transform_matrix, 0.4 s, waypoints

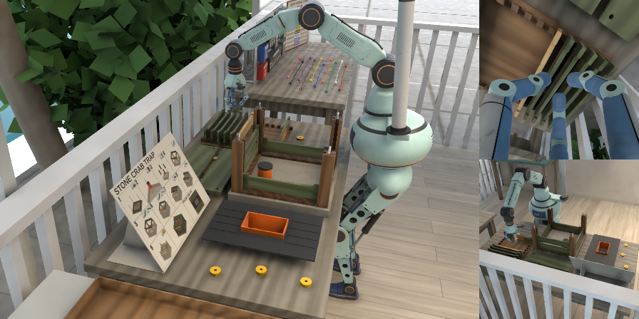R 599 45 201, -3 0 -100, 100 0 -3, 24, tips 0 -20 147, 17 10 147, -17 10 147. Base. Camera 74 1900 951, 23 -85 -47, -96 -27 3
matrix: 0.002 1.000 -0.028 0.599 1.000 -0.002 0.004 0.045 0.004 -0.028 -1.000 0.201; gripper: 0.024; thumb: 0.000 -0.020 0.147; index: 0.017 0.010 0.147; middle: -0.017 0.010 0.147
base: 0.000 0.000 0.000

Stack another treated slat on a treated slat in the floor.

matrix: 0.002 1.000 -0.001 0.608 1.000 -0.002 -0.001 -0.046 -0.001 -0.001 -1.000 0.140; index: 0.017 0.009 0.146
